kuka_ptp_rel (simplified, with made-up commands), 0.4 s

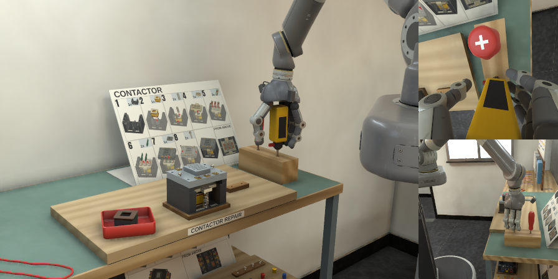R joints 54 54 2 80 -9 56 59, 471 -494 978, 7 8 -99, -64 -76 -11, 72, tips 0 -48 176, 30 45 178, 0 48 178, -30 45 178. Torso joints 913. Base. Camera 102 807 1321, 39 -88 -25, -91 -41 1

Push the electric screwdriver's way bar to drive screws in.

PTP_REL {A1 0.76, A2 0.25, A3 0.78, A4 -0.48, A5 0.61, A6 0.92, A7 -1.13}
GRIP(59.5)
SET_middle({middle_x 0.0, middle_y -3.3, middle_z 0.2})
